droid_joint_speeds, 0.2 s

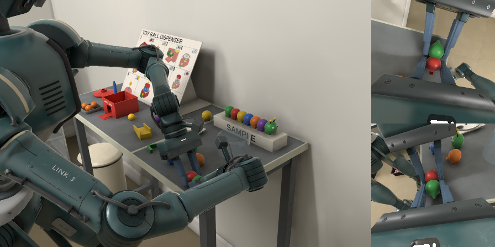R joints 54 19 -63 63 -68 87 -94, 436 -2 23, -51 67 -53, 79 61 1, 33. L joints 72 35 -95 115 -125 60 34, 417 25 21, 27 -35 -90, -80 -60 -1, 34. Torso joints 364. Base. Camera 406 -790 574, 0 90 -43, 100 -3 -5

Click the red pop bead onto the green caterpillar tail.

[0.00, 0.00, 0.00, 0.00, 0.00, 0.00, 0.00, 1.00, 0.01, -0.02, 0.00, -0.02, 0.07, 0.02, -0.04, 0.59, 0.000, 0.000, 0.000, 0.00]
